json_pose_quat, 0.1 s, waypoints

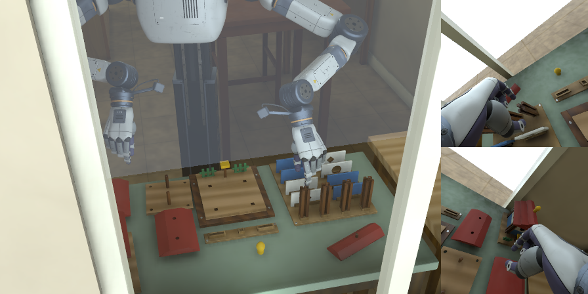R 548 -108 200, 0 0 -100, 100 0 0, 11, tips 15 28 125, 15 65 125, 6 43 74, -10 40 66, -21 39 59. L 559 371 148, -1 0 -100, -94 -34 1, 30, tips 15 -15 124, 15 -78 125, 6 -44 74, -10 -40 66, -22 -39 59. Base. Camera 1729 257 1066, -81 -8 -57, -6 100 -4
{"right": {"position": [0.548, -0.108, 0.200], "rotation": [0.000, -0.708, -0.706, 0.000], "gripper": 0.011, "thumb": [0.015, 0.028, 0.125], "index": [0.015, 0.065, 0.125], "middle": [0.006, 0.043, 0.074], "ring": [-0.010, 0.040, 0.066], "little": [-0.021, 0.039, 0.059]}, "left": {"position": [0.559, 0.371, 0.148], "rotation": [0.005, 0.818, -0.574, -0.004], "gripper": 0.030, "thumb": [0.015, -0.015, 0.124], "index": [0.015, -0.078, 0.125], "middle": [0.006, -0.044, 0.074], "ring": [-0.010, -0.040, 0.066], "little": [-0.022, -0.039, 0.059]}, "base": [0.000, 0.000, 0.000]}

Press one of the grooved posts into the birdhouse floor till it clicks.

{"right": {"rotation": [0.000, -0.707, -0.708, 0.001], "gripper": 0.012, "middle": [0.006, 0.043, 0.072]}, "left": {"position": [0.567, 0.379, 0.141], "rotation": [0.002, 0.820, -0.572, -0.003], "gripper": 0.029, "thumb": [0.017, -0.015, 0.124], "ring": [-0.010, -0.040, 0.067], "little": [-0.021, -0.039, 0.058]}}
